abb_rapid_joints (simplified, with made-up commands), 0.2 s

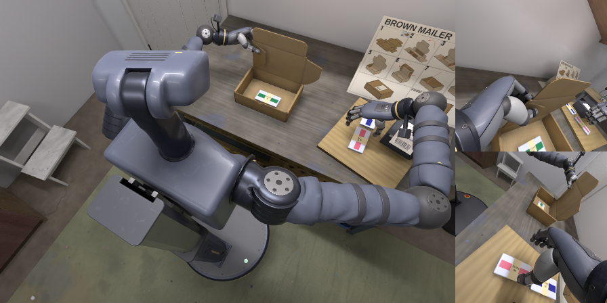R joints 71 67 -76 78 121 -78 -80, 509 -379 911, -1 1 -100, 9 100 1, 80, tips 15 -1 124, 21 94 125, 4 94 125, -12 95 122, -28 95 107. L joints 40 28 -24 83 88 -55 28, 635 87 997, -13 -92 -38, -99 15 -2, 2, tips 12 -32 124, 19 -49 125, 2 -49 125, -13 -50 120, -27 -49 109. Torso joints 670. Base. Camera -80 -258 1722, 32 29 -90, 49 -86 -11
T_ROB_R: MoveAbsJ [71.5,67.2,-75.6,78.2,120.6,-77.8,-80.0], v10, fine, tool0;
T_ROB_R: g_MoveTo 79.9;
T_ROB_R: Set_thumb [15.2,-1.1,124.0];
T_ROB_R: Set_index [20.7,93.9,125.2];
T_ROB_R: Set_middle [3.9,93.7,124.9];
T_ROB_R: Set_ring [-12.2,94.6,121.6];
T_ROB_R: Set_little [-27.6,95.4,106.9];
T_ROB_L: MoveAbsJ [40.5,27.8,-24.4,83.0,88.2,-54.6,27.9], v10, fine, tool0;
T_ROB_L: g_MoveTo 2.3;
T_ROB_L: Set_thumb [12.1,-31.5,123.7];
T_ROB_L: Set_index [18.8,-48.8,124.6];
T_ROB_L: Set_middle [1.8,-49.0,125.3];
T_ROB_L: Set_ring [-12.7,-50.2,119.8];
T_ROB_L: Set_little [-27.3,-48.8,109.2];
Set_torso [669.5];
Set_base [0.0,0.0,0.0];

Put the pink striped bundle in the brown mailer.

T_ROB_R: MoveAbsJ [69.8,61.8,-76.4,67.2,120.4,-84.7,-87.5], v300, fine, tool0;
T_ROB_R: g_MoveTo 80.4;
T_ROB_R: Set_thumb [15.4,-1.4,124.0];
T_ROB_R: Set_index [20.7,94.1,125.1];
T_ROB_R: Set_middle [3.9,93.7,124.4];
T_ROB_R: Set_ring [-12.2,94.7,121.6];
T_ROB_R: Set_little [-27.6,95.5,106.9];
T_ROB_L: MoveAbsJ [40.4,27.7,-24.5,82.5,88.4,-54.8,27.5], v20, fine, tool0;
T_ROB_L: g_MoveTo 0.0;
T_ROB_L: Set_thumb [11.3,-57.6,113.7];
T_ROB_L: Set_index [19.7,-35.8,118.6];
T_ROB_L: Set_middle [5.2,-38.1,118.5];
T_ROB_L: Set_ring [-12.6,-49.9,119.7];
